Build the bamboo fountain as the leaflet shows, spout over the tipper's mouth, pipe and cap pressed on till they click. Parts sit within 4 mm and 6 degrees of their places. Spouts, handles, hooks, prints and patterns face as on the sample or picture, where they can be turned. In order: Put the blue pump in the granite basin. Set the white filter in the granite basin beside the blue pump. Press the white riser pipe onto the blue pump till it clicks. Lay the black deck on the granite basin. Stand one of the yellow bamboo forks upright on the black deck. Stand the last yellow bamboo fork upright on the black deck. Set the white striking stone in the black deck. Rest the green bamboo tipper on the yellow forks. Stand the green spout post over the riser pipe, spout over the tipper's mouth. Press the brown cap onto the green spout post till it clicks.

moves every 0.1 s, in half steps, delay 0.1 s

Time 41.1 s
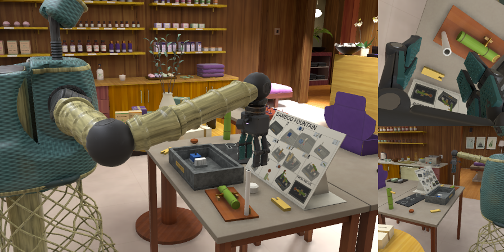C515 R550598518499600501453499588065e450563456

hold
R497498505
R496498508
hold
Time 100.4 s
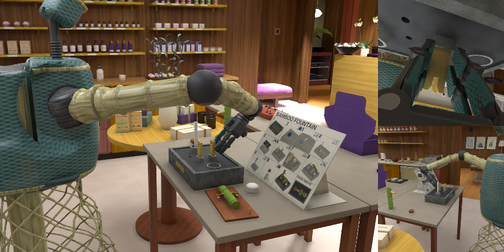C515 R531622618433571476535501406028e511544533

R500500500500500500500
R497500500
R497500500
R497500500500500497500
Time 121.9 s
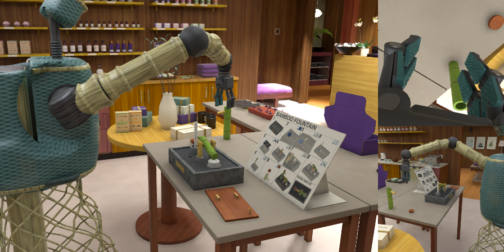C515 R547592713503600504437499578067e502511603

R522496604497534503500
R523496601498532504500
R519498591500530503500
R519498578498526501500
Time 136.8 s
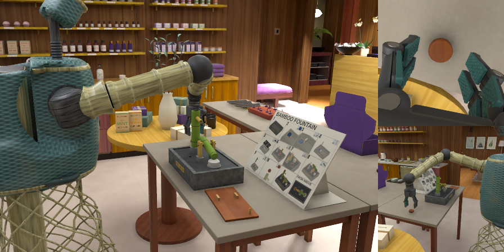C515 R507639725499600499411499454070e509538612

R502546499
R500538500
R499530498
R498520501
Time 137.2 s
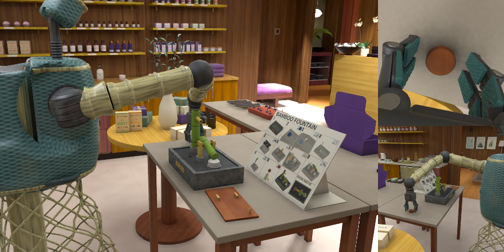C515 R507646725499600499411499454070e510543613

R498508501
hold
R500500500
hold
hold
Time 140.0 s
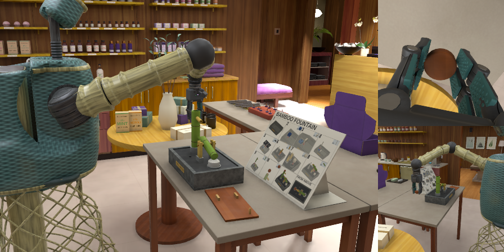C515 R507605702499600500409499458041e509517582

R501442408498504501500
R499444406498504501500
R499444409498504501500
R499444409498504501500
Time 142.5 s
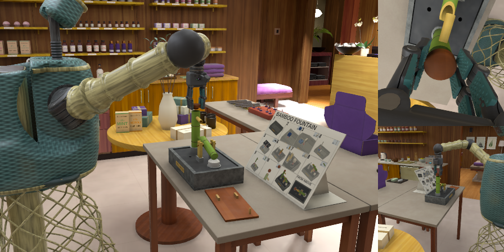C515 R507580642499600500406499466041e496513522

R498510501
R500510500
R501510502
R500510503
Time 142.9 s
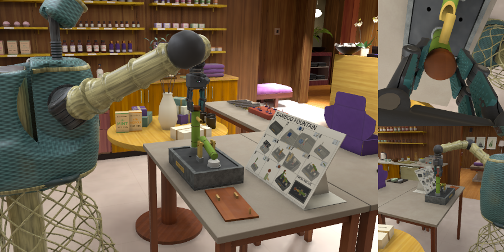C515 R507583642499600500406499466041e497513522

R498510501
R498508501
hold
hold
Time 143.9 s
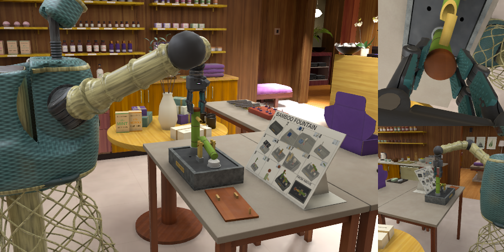C515 R507584642499600500406499466041e497514522

hold
hold
R502512499
R500502497
R499500498
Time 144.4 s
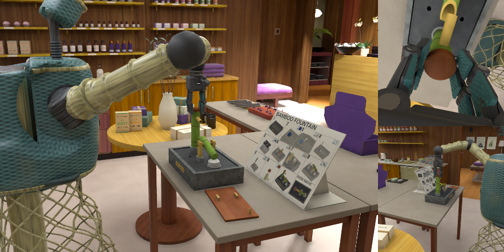C515 R507584642499600500406499466041e497514522

hold
hold
hold
R500500500498500501518
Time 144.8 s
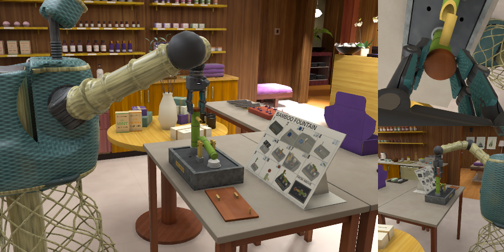C515 R507584642499600500406499466041e497514522

hold
hold
hold
hold
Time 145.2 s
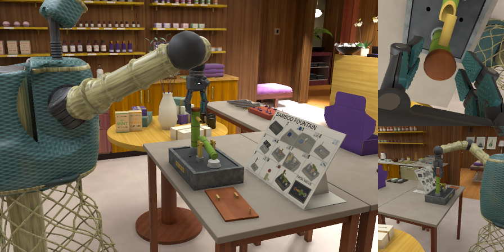C515 R507584642499600500406499466059e497514522

hold
R498488501
R498472501
R498450501
R500434503
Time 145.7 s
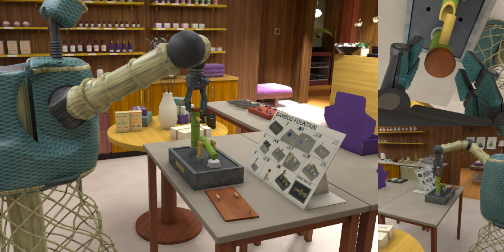C515 R507580642499600499406499466059e496511522

R498426501
R498428501
R500444500
R501462502
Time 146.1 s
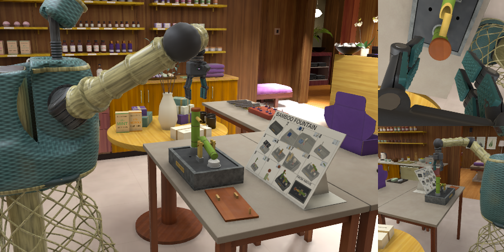C515 R507564642499600500406499466059e492506522

R500484500
R498496501
hold
hold
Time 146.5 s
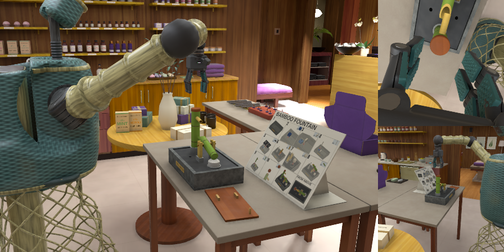C515 R507562642499600500406499466059e492505522

hold
hold
hold
hold
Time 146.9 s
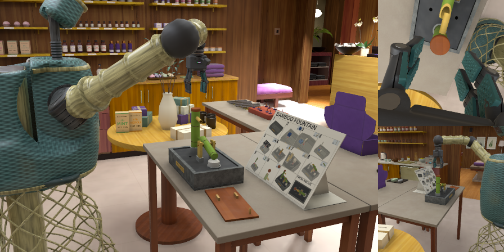C515 R507562642499600500406499466059e492505522

hold
hold
hold
hold
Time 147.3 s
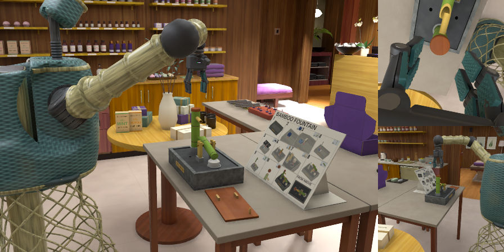C515 R507562642499600500406499466059e492505522

done
